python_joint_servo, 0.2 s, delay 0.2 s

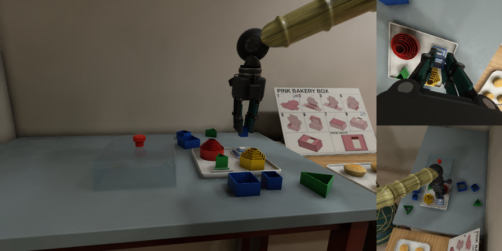R joints 142 46 35 111 -68 -65 63, 707 -306 105, 11 -4 -99, -31 -95 1, 23. Torso joints 522. Camera 234 107 233, 88 -42 -21, -42 -91 1
arm.servo_j([2.475, 0.796, 0.605, 1.940, -1.188, -1.137, 1.102])
arm.gripper.move(0.023)
torso.move(0.522)

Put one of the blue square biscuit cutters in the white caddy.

arm.servo_j([2.439, 0.795, 0.591, 1.954, -1.226, -1.095, 1.126])
arm.gripper.move(0.019)
